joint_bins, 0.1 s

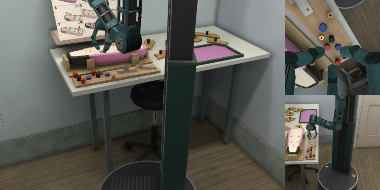R joints 50 -3 128 -34 -112 -116, 223 -230 969, 12 7 -99, 64 76 13, 33, tips 0 -25 152, 21 12 153, -21 12 152. Torso joints 795. Base. Camera 8 1238 1549, 2 -87 -49, -100 -2 1

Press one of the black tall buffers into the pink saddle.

133 133 121 120 129 127 57 128 128 128 128 128 128 128 128 128 128 128 128 128
